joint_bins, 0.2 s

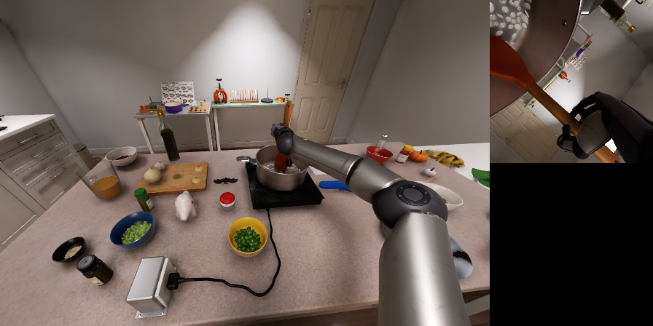R joints 116 36 60 71 -150 -38 5, 750 -244 1179, 67 -72 -18, 73 68 0, 7, tips 14 25 90, 15 52 91, 5 38 53, -8 37 47. Torso joints 776. Base. Head -6 35. Camera 139 -11 1465, 81 -8 -58, -10 -99 0

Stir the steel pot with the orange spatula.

128 129 127 123 130 134 126 0 128 128 128 128 128 128 128 128 128 128 128 128 128 128 128 128 128 128
